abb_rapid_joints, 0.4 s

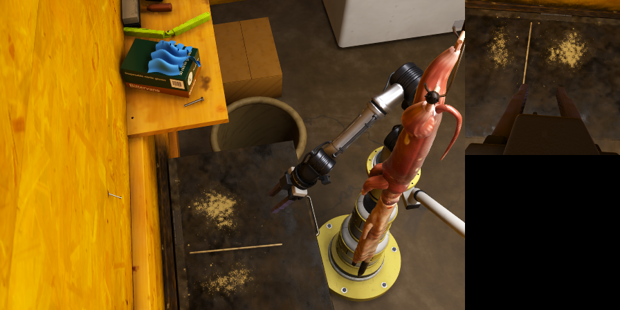R joints -23 -2 23 106 -28 30 47, 428 126 204, 50 -3 -86, -5 -100 1, 44. Camera 558 756 1516, -2 -53 -85, -99 14 -6
MoveAbsJ [-23.5,-2.5,22.6,105.6,-27.7,29.6,47.3], vmax, fine, tool0;
g_MoveTo 43.7;

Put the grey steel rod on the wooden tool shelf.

MoveAbsJ [-26.0,-3.1,49.3,89.3,-68.5,20.1,90.3], vmax, fine, tool0;
g_MoveTo 36.7;
